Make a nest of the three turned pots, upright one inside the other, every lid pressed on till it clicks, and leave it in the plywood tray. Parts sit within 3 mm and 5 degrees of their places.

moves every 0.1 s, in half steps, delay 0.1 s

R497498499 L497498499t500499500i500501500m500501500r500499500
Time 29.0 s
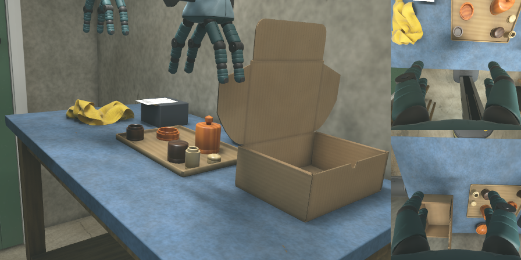C515 R504515406500600500437500578112t519434631i519566631m481566631r481434631e488469331 L446499476500600500563500422112t519566631i519434631m481434631r481566631e370459476

R491498489 L500504500500490500500t500488500i500512500m500512500r500488500
R478500474 L501514502500476500500t500488500i500512500m500512500r500488500
R460500447 L503530505500450500500t500489500i500511500m500511500r500489500
R441500423 L508544509500426500500t500489500i500511500m500511500r500489500
R433498414 L510554513500408500500t500489500i500511500m500511500r500489500
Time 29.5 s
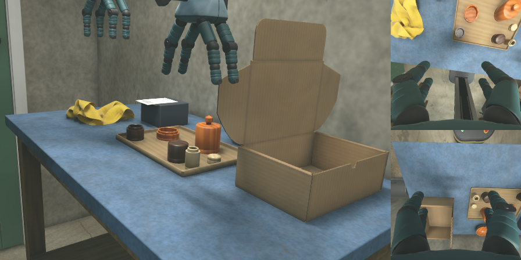C515 R500515401500600500437500578112t519434631i519566631m481566631r481434631e489469327 L447503477500600500576500435090t519553631i519446631m481446631r481554631e371460477

R437498421 L513558514502398499500t500489500i500511500m500511500r500489500
R452498438 L510560513502398499500t500489500i500511500m500511500r500489500
R466500457 L510558513502402499500t500489500i500511500m500511500r500489500
R478500474 L507548512500418500500t500489500i500511500m500511500r500489500
L505536509500438500500t500495500i500510500m500510500r500490500
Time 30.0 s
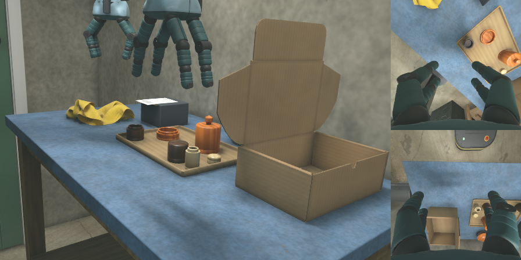C515 R490515387500600501437500578112t519434631i519566631m481566631r481434631e488470311 L449515480500600500600500501056t519535631i519463632m481463632r481537632e372464477

L503520505500460500500t500496500i500505500m500505500r500495500
L499510503t500498499i500502499m500502499r500498499
Lt500492498i500509498m500509498r500491498
L497500499t500499500i500502500m500502500r500498500
Lt500495500i500509499m500509499r500491499
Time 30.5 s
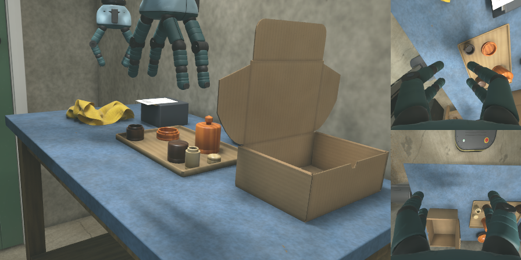C515 R489515386500600500437500578112t519434631i519566631m481566631r481434631e488470310 L450519481499600500597501524037t519526630i519473631m481473631r481527631e374466477

Lt500503501i500498501m500498501r500502501
hold
Lt500503500
R497498499 L496498498i500498500m500498500r500502500
R496498498
hold
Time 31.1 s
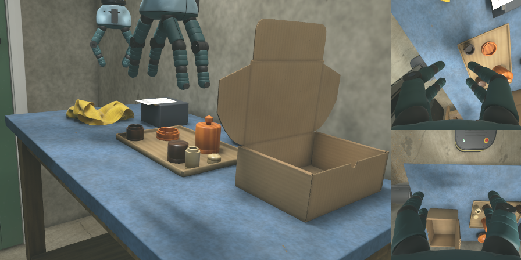C515 R489515386500600500437500578112t519434631i519566631m481566631r481434631e488470310 L450519481500600500597501524040t519528631i519472631m481472631r481528631e373466477

hold
R497498499 L497498499
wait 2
B501500499
B507498492
B518496480
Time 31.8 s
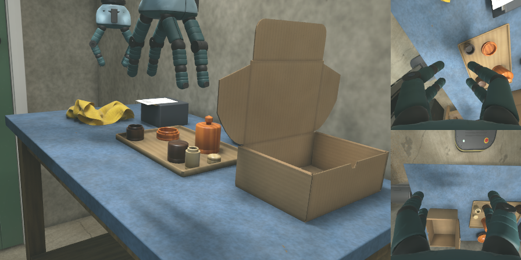C515 R488514386500600500437500578112t519434631i519566631m481566631r481434631e488470310 L450519481500600500597500524040t519528631i519472631m481472631r481528631e373466477

B530493468
B540490458
B545488451
B547487449
B545488452
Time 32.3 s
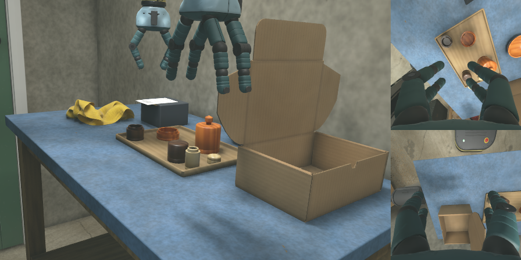C515 R506515378500600500447500585112t519434631i519566631m481566631r481434631e496470303 L480519477499600500599501512041t519528631i519472631m481472631r481528631e403466482

B539490458
B530492467
B518495479
hold
hold
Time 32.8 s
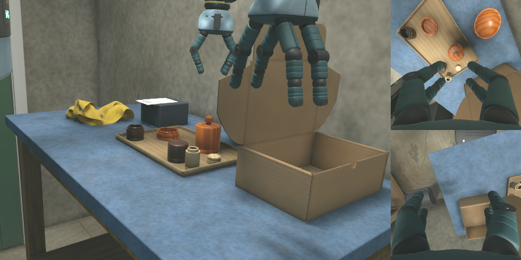C515 R526515366499600500459500591112t519434631i519566631m481566631r481434631e505470292 L513519468499600500600501498041t519528631i519472631m481472631r481528631e437465484

hold
hold
L504504500500500500500
hold
hold
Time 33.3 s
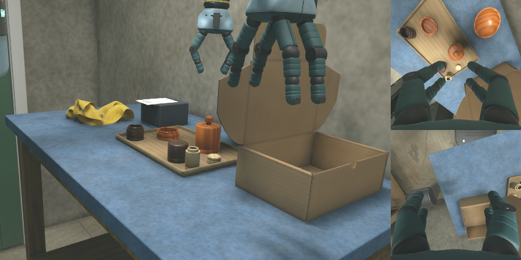C515 R525514366500600500459500591112t519434631i519566631m481566631r481434631e505470293 L512519468500600500600500498041t519528631i519472631m481472631r481528631e437466484

hold
hold
L496498500
hold
hold
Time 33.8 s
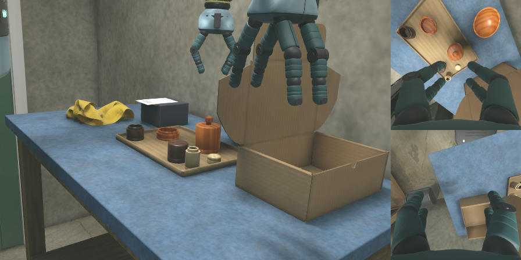C515 R525514366500600500459500591112t519434631i519566631m481566631r481434631e505470293 L512519468500600500600500498041t519528631i519472631m481472631r481528631e437466484

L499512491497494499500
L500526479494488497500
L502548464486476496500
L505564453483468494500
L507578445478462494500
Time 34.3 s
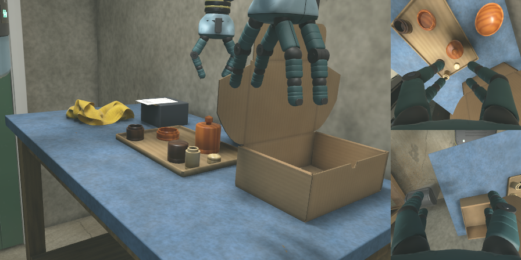C515 R525514366500600500459500591112t519434631i519566631m481566631r481434631e505470293 L513523465501600497600499504041t519528631i519472631m481472631r481528631e437468484

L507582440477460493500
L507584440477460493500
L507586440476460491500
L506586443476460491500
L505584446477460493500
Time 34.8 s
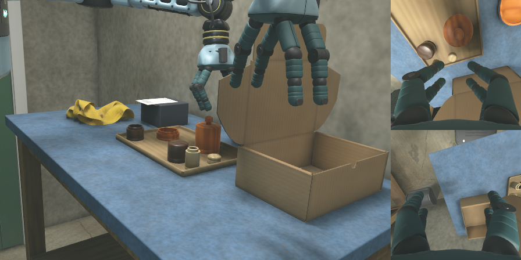C515 R525514366500600500459500591112t519434631i519566631m481566631r481434631e505470293 L515540452508598483594498533041t519528631i519472631m481472631r481528631e437477485

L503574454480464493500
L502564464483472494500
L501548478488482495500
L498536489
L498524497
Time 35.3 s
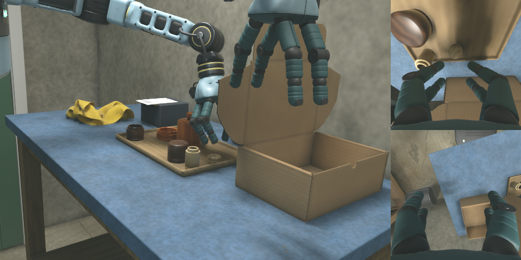C515 R525514366500600500459500591112t519434631i519566631m481566631r481434631e505470293 L517555443518594472584500554041t519528631i519472631m481472631r481528631e437485485

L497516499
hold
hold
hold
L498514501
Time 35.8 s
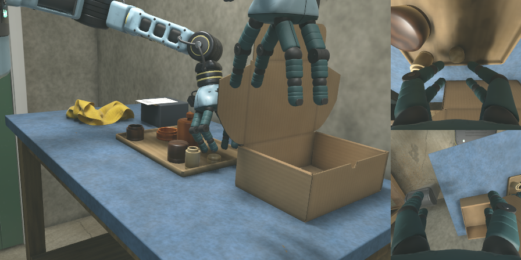C515 R525514366500600500459500591112t519434631i519566631m481566631r481434631e505470293 L517559443519594472583500555041t519528631i519472631m481472631r481528631e437487485

L501528502
L499534503
L498532501t500495500i500505500m500505500r500495500
L498524501
L497516499t500495500i500505500m500505500r500495500
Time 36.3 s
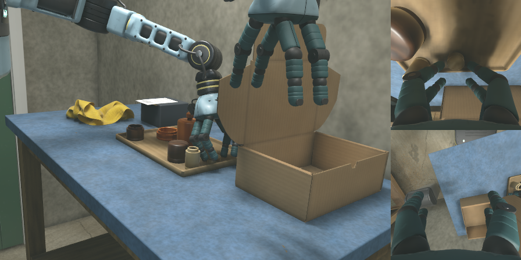C515 R525514366500600500459500591112t519434631i519566631m481566631r481434631e505470293 L517565443519594471583500555036t519526631i519474631m481474631r481526631e437489484

L497508499t500495500i500505500m500505500r500495500
L497502499500498500500t500495500i500505500m500505500r500495500
Lt500489496i500519494m500518494r500482494
Lt500479491i500534484m500532484r500468484
Lt500477489i500538479m500532481r500468481
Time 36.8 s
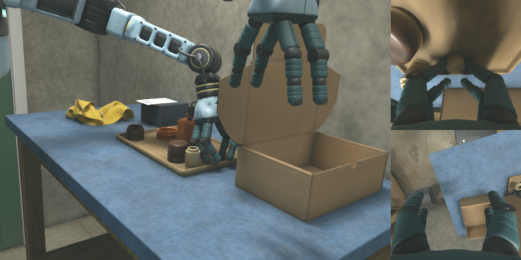C515 R525514366500600500459500591112t519434631i519566631m481566631r481434631e505470293 L517566443519594472583500556026t519520630i519478631m481487629r481513629e438490483

L498502501t500482493i500532485m500514492r500486492
Lt500487495i500526489m500507497r500493497
Lt500489496i500523491m500504498r500496498
L497492499t500482492i500534483m500514492r500486492
L497476499t500473486i500544472m500525482r500475482
L494448497t500475488i500541475m500523485r500477485e496470509
L488418491t500481492i500534482m500515491r500485491
L472404477t500487496i500526489m500507497r500493497
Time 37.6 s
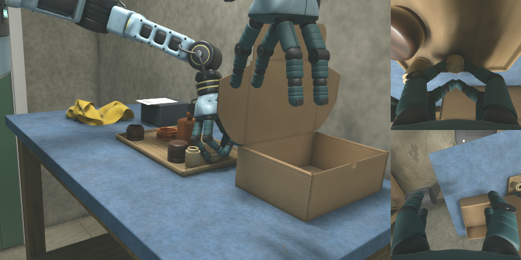C515 R525515366500600500459500591112t519434631i519566631m481566631r481434631e505470293 L517563443519594472583500556024t519519629i519478631m481495625r481505625e437489484

L452410458i500528488m500508496r500492496
L441436447t500483493i500532484m500513492r500487492
L440470445t500479491i500536481m500517489r500483489
L451500457t500476489i500539477m500521486r500479486
L470518473t500473487i500542473m500524483r500476483
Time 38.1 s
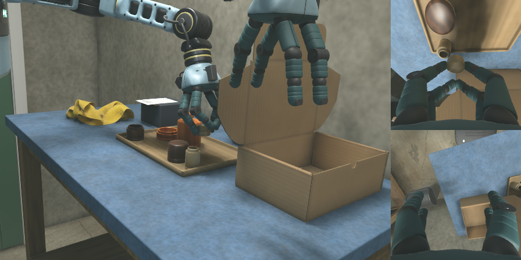C515 R525514366500600500459500591112t519434631i519566631m481566631r481434631e505470293 L508547435520594472583499556025t519520630i519479631m481495626r481505626e432480488

L484522489t500478491i500536480m500517489r500483489
L493520495t500485495i500528487m500509495r500491495
L496514498t500489496i500522491m500504498r500496498
L497508499
Lt500488496
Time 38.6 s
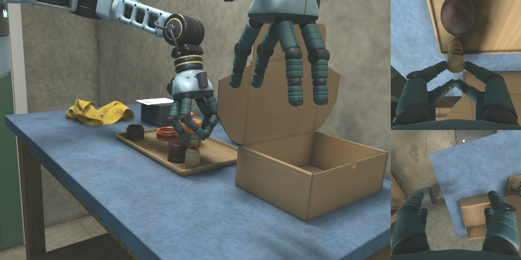C515 R525514366500600500459500591112t519434631i519566631m481566631r481434631e505470293 L504551431519594472583500556025t519520630i519479631m481494626r481506626e432482489

L497502499
hold
hold
hold
L497508499
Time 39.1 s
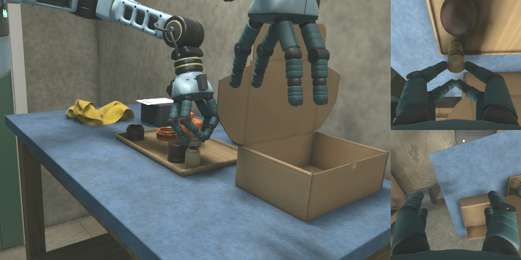C515 R525514366500600500459500591112t519434631i519566631m481566631r481434631e505470293 L504552431519594472583500556025t519521630i519479631m481494626r481506626e432482489

L497516499
L497522499
L497524499
L497526499
L497524499
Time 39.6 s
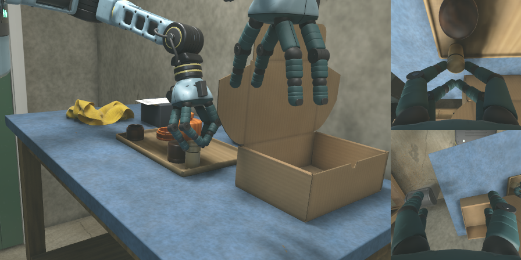C515 R525514366500600500459500591112t519434631i519566631m481566631r481434631e505470293 L504555431519594472583500556025t519521630i519479631m481494626r481506626e432483488

L497520499t500486495i500524489m500507496r500493496
Lt500482494i500528487m500511494r500489494
Lt500479492i500532484m500515491r500485491
Lt500476490i500536481m500519488r500481488
Lt500473488i500539477m500522485r500478485
Lt500471485i500542472m500525481r500475481
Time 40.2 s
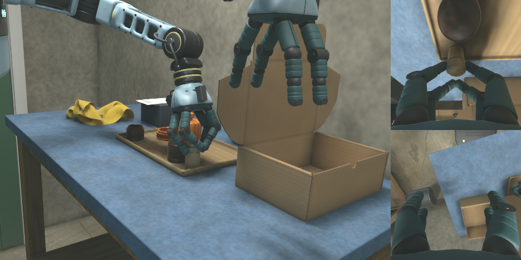C515 R525514366500600500459500591112t519434631i519566631m481566631r481434631e505470293 L504557431519594472583500556024t518521630i519480630m481495625r481505625e433485488

L498502501
L498494501r500475482
L498486501t500472486
L497482499
Lt500477490i500537479m500519488r500481488
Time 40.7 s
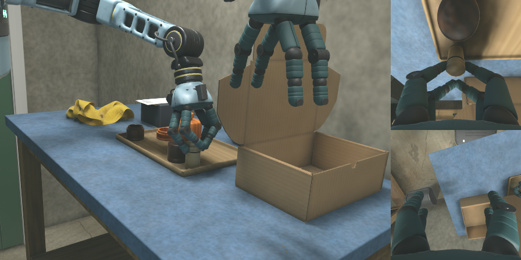C515 R525515366500600500459500591112t519434631i519566631m481566631r481434631e505470293 L504556431519594472583500556024t518520629i519480630m481495625r481505625e433484488

L497496499t501483494i500529486m500511494r500489494
L498506501t501488497i500521492m500504499r500496499
L498510501m500504498r500496498
L497508499t500487496
L497504499
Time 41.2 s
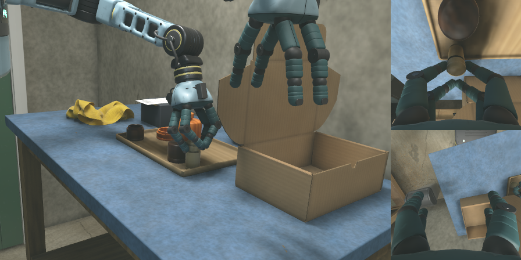C515 R525514366500600500459500591112t519434631i519566631m481566631r481434631e505470293 L504556431519594472583500556025t519521630i519480630m481494626r481506626e432484488

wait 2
Lt500490497i500516494m500504498r500496498
Lt500496499i500505498m500501499r500499499
Lt500501500i500499500m500499500r500501500
Lt500503500i500497500m500497500r500503500
Lt500505500i500496500m500495500r500505500
Lt500506500i500494500m500486503r500514503
Lt500503501i500497501m500485504r500515504
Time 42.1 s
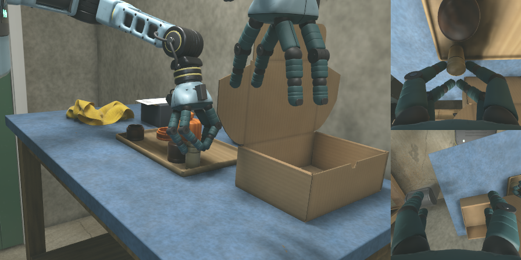C515 R525514366500600500459500591112t519434631i519566631m481566631r481434631e505470293 L504557431519594472583500556032t519525630i519476630m481491626r481509626e432484488

Lt500500501m500487504r500513504
L497496499m500492502r500508502
L497484499m500495501r500505501
L498470501
L498464501
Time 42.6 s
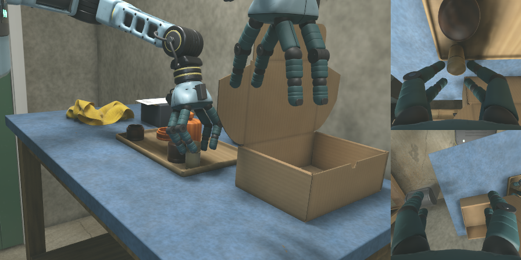C515 R525514366500600500459500591112t519434631i519566631m481566631r481434631e505470293 L504556431519594472583500556037t519527631i519473631m481475631r481525631e432484488

L497466499e498478504
L497476499e502486499
Re501500502 L497488499e502492499
hold
Lt500494500i500505500m500504501r500496501
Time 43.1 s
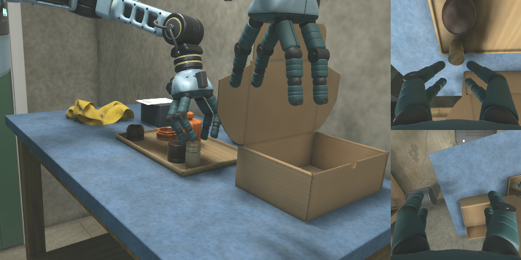C515 R525514366500600500459500591112t519434631i519566631m481566631r481434631e505470293 L504550431519594472583500556037t519527631i519473631m481474631r481526631e432481489

hold
Lt500494500i500505500m500505500r500495500
Lt500494500i500505500m500506500r500494500
Lt500494500i500505500m500506500r500494500
Lt500494500i500505500m500506500r500494500
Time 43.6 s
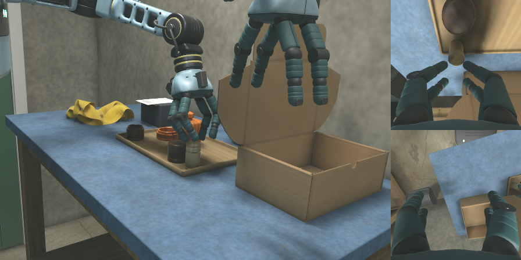C515 R525514366500600500459500591112t519434631i519566631m481566631r481434631e505470293 L504550431519594472583500556024t519519631i519479631m481479631r481521631e432481489

Lt500494500i500505500m500506500r500494500
Lt500494500i500505500m500506500r500494500
Lt500494500i500505500m500506500r500494500
Lt500494500i500505500m500506500r500494500
Lt500494500i500505500m500506500r500494500
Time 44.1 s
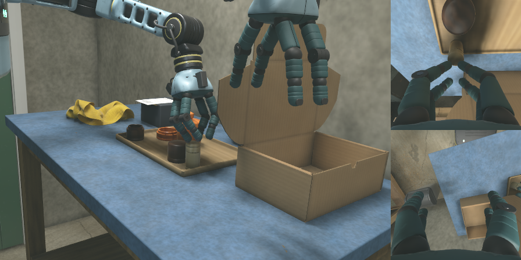C515 R525514366500600500459500591112t519434631i519566631m481566631r481434631e505470293 L504550431519594472583500556008t519510632i519486631m481487631r481513631e432481489

Li500505500m500506500r500494500
Li500505500m500505500r500495500
Li500506500
Lt500495498i500506498m500507497r500493497
Lt500491495i500513494m500514493r500486493
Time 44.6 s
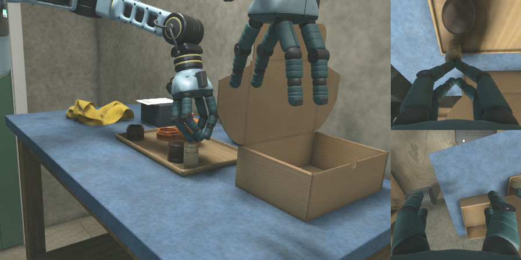C515 R525514366500600500459500591112t519434631i519566631m481566631r481434631e505470293 L504550431519594472583500556000t519505632i519492632m481493632r481507632e432481489

Lt500487493i500518490m500520489r500480489
Lt500478486i500531478m500532477r500468477
Lt500474482i500537471m500538470r500462470
L497504499t500473480i500538467m500539466r500461466
L497512499t500472479i500540465m500541463r500459463
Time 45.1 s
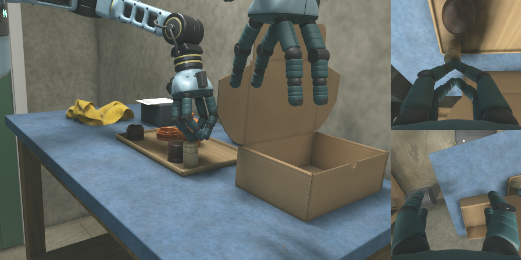C515 R525514366500600500459500591112t519434631i519566631m481566631r481434631e505470293 L504550431519594472583500556000t519503630i519494631m481495631r481505631e432481489

L498520501
L498526501
L498528501
hold
hold
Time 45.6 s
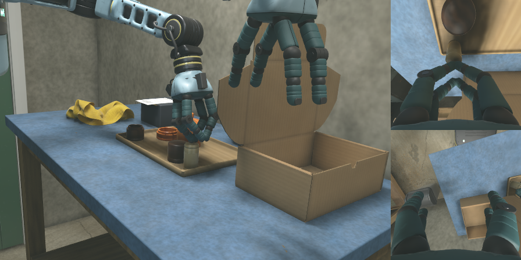C515 R525514365500600500459500591112t519434631i519566631m481566631r481434631e505470293 L504551431519594472583500556000t519503630i519495630m481495631r481505631e432481488

hold
L498518501
L498510501i500539467
L497504499
L497498499t500473480m500540464r500460464
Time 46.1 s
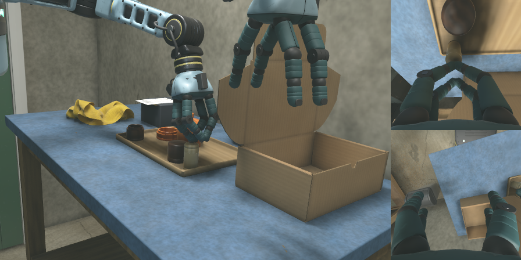C515 R525515366500600500459500591112t519434631i519566631m481566631r481434631e505470293 L504551431519594473583500556000t519503630i519494630m481495631r481505631e433481488

Lt500483489i500528480m500529478r500471478
L497498499t500505499i500502496m500502495r500498495
Lt500522501i500481501m500480500r500520500
Lt500522502i500479502m500478501r500522501
hold
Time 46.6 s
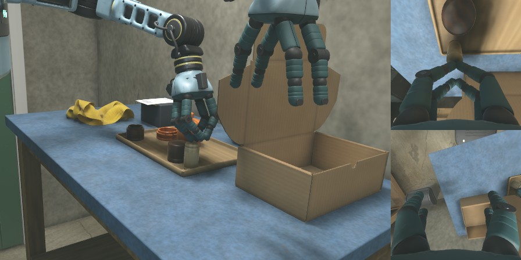C515 R525514366500600500459500591112t519434631i519566631m481566631r481434631e505470293 L504551431519594472583500556003t519510629i519492629m481492629r481508629e432481489

Li500489501
Li500493500
Li500495500
Li500499500
Li500501500
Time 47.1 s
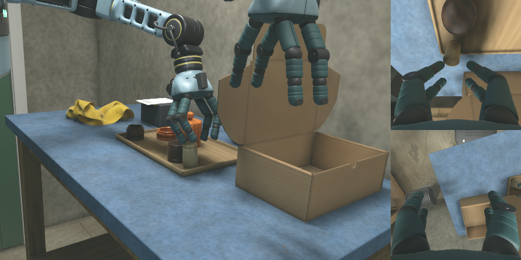C515 R525514366500600500459500591112t519434631i519566631m481566631r481434631e505470293 L504551431519594472583500556039t519527631i519471631m481473631r481527631e432481489

Li500502500
hold
hold
L498508501
L498516501
L497522499
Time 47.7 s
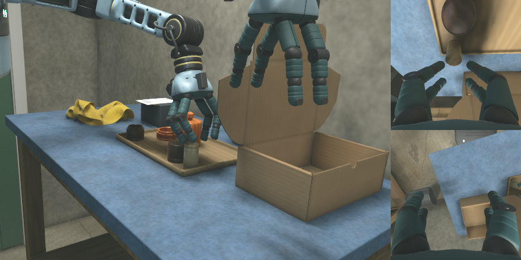C515 R525514366500600500459500591112t519434631i519566631m481566631r481434631e505470293 L504551431519594472583500556038t519527631i519473631m481473631r481527631e432481489

L497520499t500495500i500505500m500505500r500495500
L497516499
L497510499t500494500i500505500m500505500r500495500
Li500505500m500505500r500495500
L498502501t500491497i500514496m500514496r500486496
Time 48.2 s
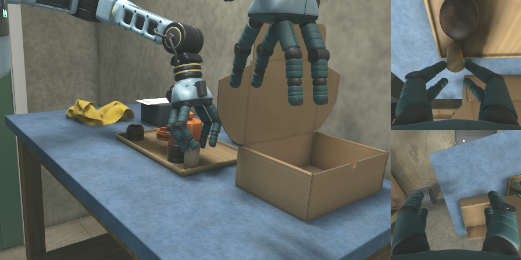C515 R525514366500600500459500591112t519434631i519566631m481566631r481434631e505470293 L504555431519594472583500556029t519522631i519476631m481477631r481523631e432483488

Lt500483492i500528488m500526488r500474488
Lt500481492i500531486m500526487r500474487
Lt500485494i500525489m500512494r500488494
Lt500489496i500521492m500503499r500497499
Lt499491497i500518493m500501500r500499500
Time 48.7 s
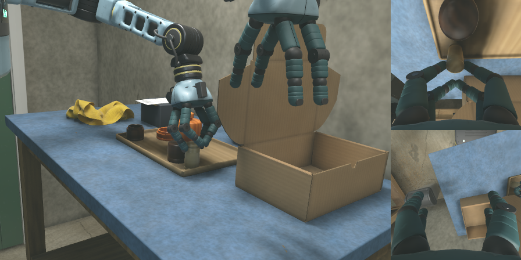C515 R525514366500600500459500591112t519434631i519566631m481566631r481434631e505470293 L504555431519594472583500556025t519519630i519478631m481494626r481506626e432483488

Lt499492497i500517494m500499500r500501500
L497488499t500484494i500528488m500510495r500490495
L497470499t500474487i500540476m500523484r500477484
L492440507t500471485i500543472m500526481r500474481
L486412515t500469484i500545470m500527480r500473480
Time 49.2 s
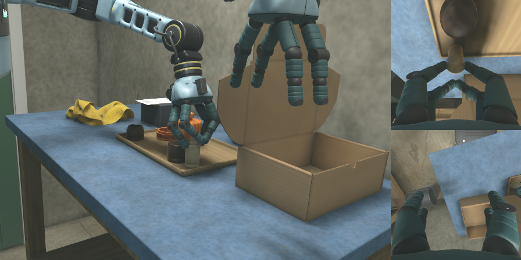C515 R525514366500600500459500591112t519434631i519566631m481566631r481434631e505470293 L504553431519594472583500556024t518519629i519479631m481495625r481505625e432483488

L472396535t500470485
L458396555
L442410576
L431430592e405478535
L422454601e391484531
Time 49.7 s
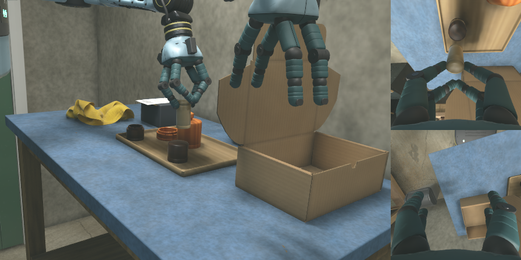C515 R525514366500600500459500591112t519434631i519566631m481566631r481434631e505470293 L497533441520594472583500556024t518519629i519479631m481495625r481505625e421476494

L419474608
L418492609
L419504610
L418518609
L418532609
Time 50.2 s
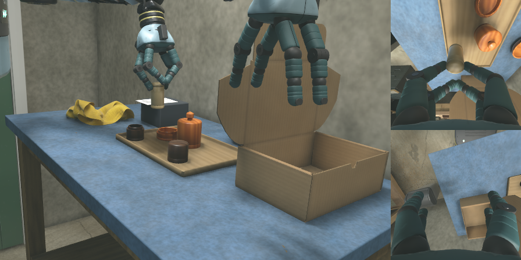C515 R525514366500600500459500591112t519434631i519566631m481566631r481434631e505470293 L480529464520594471583500556024t518519629i519479631m481495625r481505625e397475499

L423542598
L434550585t500471486i499546469
L452550561
L470544536
L487534517
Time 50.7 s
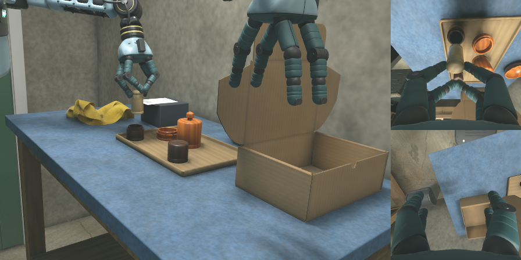C515 R525514366500600500459500591112t519434631i519566631m481566631r481434631e505470293 L466538482519594471583500556024t518519629i519479631m481495625r481505625e380478497

L494524506
L497516499
L498510497
hold
L499502498
